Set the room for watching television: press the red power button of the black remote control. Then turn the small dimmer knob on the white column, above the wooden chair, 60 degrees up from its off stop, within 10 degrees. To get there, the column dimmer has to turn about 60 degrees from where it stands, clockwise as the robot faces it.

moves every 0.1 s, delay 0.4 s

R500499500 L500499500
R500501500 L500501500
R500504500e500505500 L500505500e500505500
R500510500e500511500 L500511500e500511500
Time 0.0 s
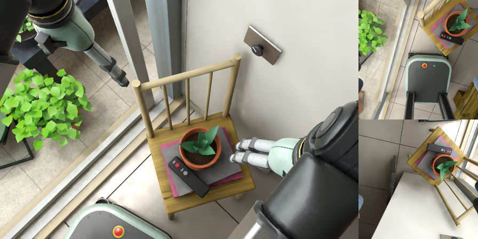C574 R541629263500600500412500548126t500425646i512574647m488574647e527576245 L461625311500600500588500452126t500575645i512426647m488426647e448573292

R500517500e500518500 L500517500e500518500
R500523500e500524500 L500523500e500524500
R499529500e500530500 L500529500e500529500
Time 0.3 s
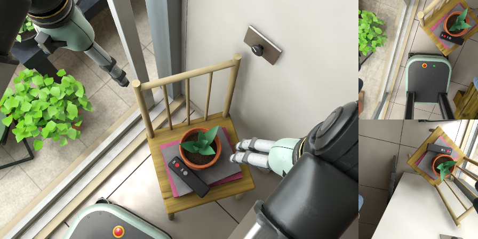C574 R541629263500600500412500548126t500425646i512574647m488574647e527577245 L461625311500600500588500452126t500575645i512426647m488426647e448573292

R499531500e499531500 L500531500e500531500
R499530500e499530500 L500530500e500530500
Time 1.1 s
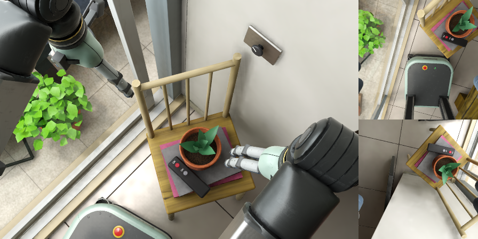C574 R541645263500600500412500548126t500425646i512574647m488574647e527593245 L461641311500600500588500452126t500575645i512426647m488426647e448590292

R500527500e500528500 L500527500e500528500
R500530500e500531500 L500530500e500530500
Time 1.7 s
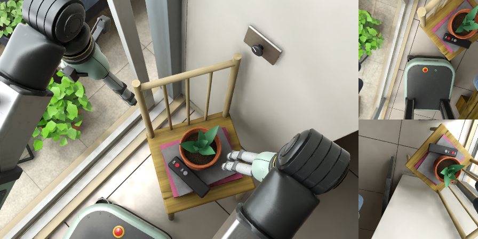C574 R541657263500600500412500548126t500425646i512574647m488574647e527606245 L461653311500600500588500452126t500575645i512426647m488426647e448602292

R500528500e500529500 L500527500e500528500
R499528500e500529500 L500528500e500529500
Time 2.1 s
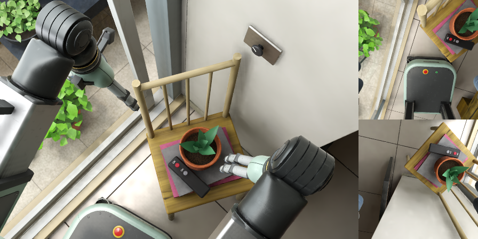C574 R542667263500600500412500548126t500425646i512574647m488574647e527615245 L461663311500600500588500452126t500575645i512426647m488426647e448612292

R500526500e500527500 L500526500e500527500
R500522500e500524500 L500522500e500524500
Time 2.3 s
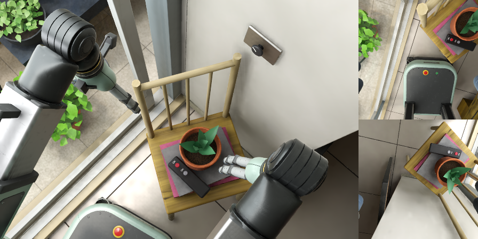C574 R542671263500600500412500548126t500425646i512574647m488574647e527620245 L461668311500600500588500452126t500575645i512426647m488426647e448616292

R500516500 L499516500
R500509500
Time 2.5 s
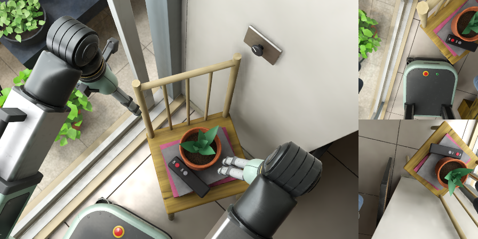C574 R541676263500600500412500548126t500425646i512574647m488574647e527624245 L461672311500600500588500452126t500575645i512426647m488426647e448621292

L500504500
hold
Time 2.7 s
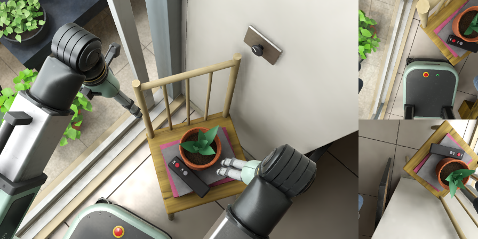C574 R541680263500600500412500548126t500425646i512574647m488574647e527629245 L461677311500600500588500452126t500575645i512426647m488426647e448625292

hold
hold
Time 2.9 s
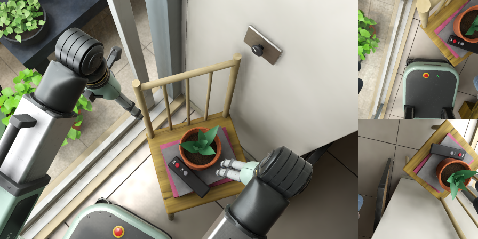C574 R541683263500600500412500548126t500425646i512574647m488574647e527631245 L461679311500600500588500452126t500575645i512426647m488426647e448627292

hold
L503508496502501500500t500491500i500510500m500510500
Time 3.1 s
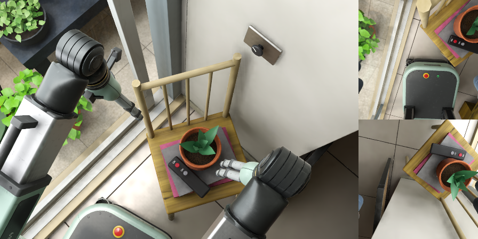C574 R541683263500600500412500548126t500425646i512574647m488574647e527631245 L461680312500600500588500452126t500575645i512426647m488426647e448628292

L508517492503503500500t500488500i500512500m500512500
L514530486506505500500t500489500i500511500m500511500
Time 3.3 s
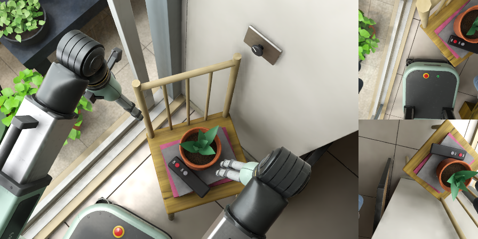C574 R541683263500600500412500548126t500425646i512574647m488574647e527631245 L461680311500600500588500452126t500575645i512426647m488426647e448628292

L520540482508507500500t500491499i500511499m500511499
L523547479509508500500t500493500i500511500m500511500
L524550478510509500500t500494500i500511500m500511500
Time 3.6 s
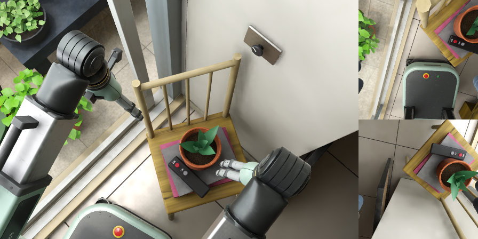C574 R541684263500600500412500548126t500425646i512574647m488574647e527631245 L461681311500600501588500452122t500570646i512431647m488431647e449630290

L524551478510509500500t500494500i500512500m500512500
L524551478510509500500t500493500i500512500m500512500
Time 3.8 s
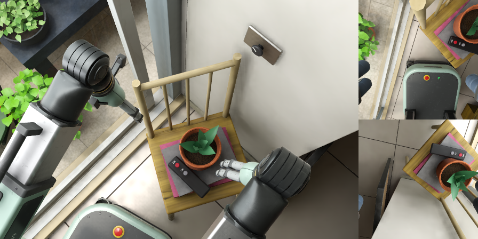C574 R541684263500600500412500548126t500425646i512574647m488574647e527631245 L464686309500600504586502449108t500563646i512438647m488438647e450635286

L524551478510509499500t500492500i500505500m500505500
L524551478510509499500t500492500i500505500m500505500
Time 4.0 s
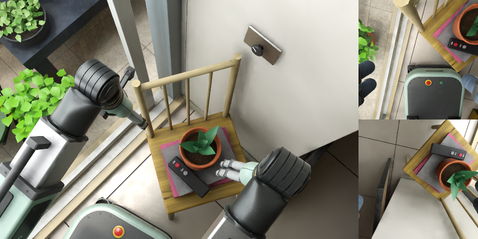C574 R541684263500600500412500548126t500425646i512574647m488574647e527631245 L466692307500600508584504446098t500560646i512444647m488444647e452638283

L524551477510510499500t500491500
L524551477510510499500t500501500
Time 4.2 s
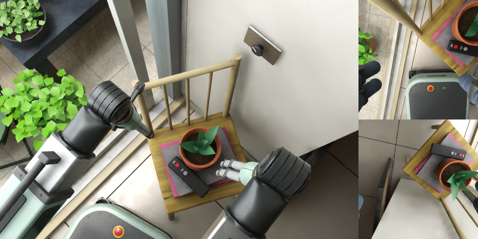C574 R541684263500600500412500548126t500425646i512574647m488574647e527631245 L471702302500599515581508442086t500555646i512452647m488452647e455649274

L524551478510510499500t500493499i500510499m500510499
L523551478510510499500t500497500i500501500m500501500
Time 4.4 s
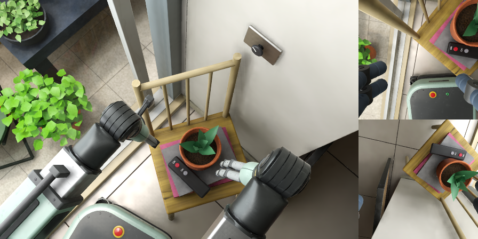C574 R542684263500600500412500548126t500425646i512574647m488574647e527631245 L475710299501598520578512438077t500551646i512456647m488456647e457656268

L522552479511510499500i500499500m500499500
L521553479511510499500t500499500
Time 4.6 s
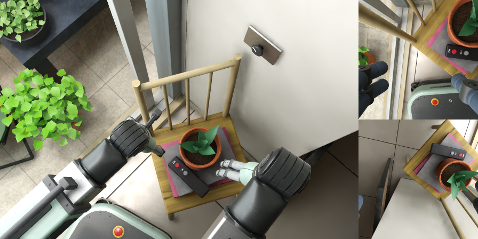C574 R541684263500600500412500548126t500425646i512574647m488574647e527631245 L479719296503597525574515435070t500546646i512458647m488458647e459663263

L520554480511511498500
L518554481511512498500
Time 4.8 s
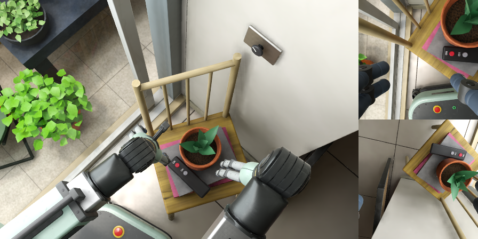C574 R542684263500600500412500548126t500425646i512574647m488574647e527631245 L483727292504595531571519432065t500545645i512462646m488462646e461670257

L515553484511512497500
L512551488511512497500
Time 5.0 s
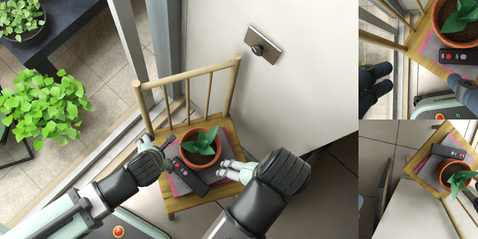C574 R542684263500600500412500548126t500425646i512574647m488574647e527631245 L487735289506593536567523429065t500543646i512461647m488461647e462678252

L509542494510511497500
L506532498508509498500
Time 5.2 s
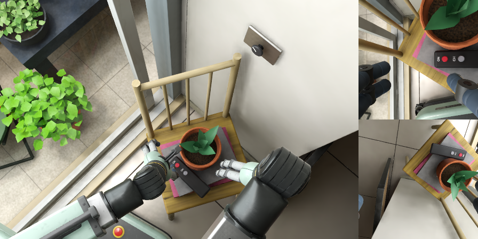C574 R542684263500600500412500548126t500425646i512574647m488574647e527631245 L490744286509591541563527427065t500542645i512460646m488460646e463686248

L503518500
L501509500
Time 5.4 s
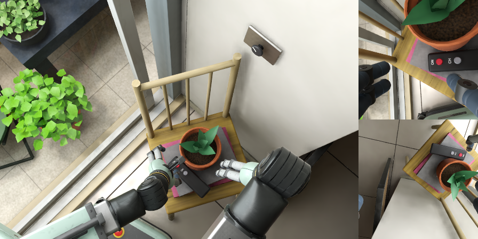C574 R542684263500600500412500548126t500425646i512574647m488574647e527631245 L493753284513588546559531425065t500542645i512460646m488460646e463694244

hold
hold
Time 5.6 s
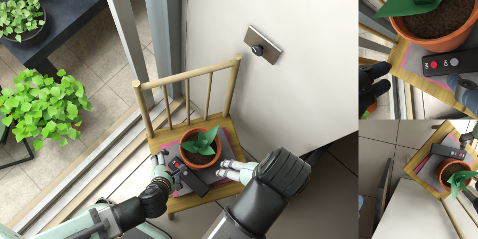C574 R542684263500600500412500548126t500425646i512574647m488574647e527631245 L494760283517585550554535423065t500542645i512460646m488460646e463700242

hold
hold
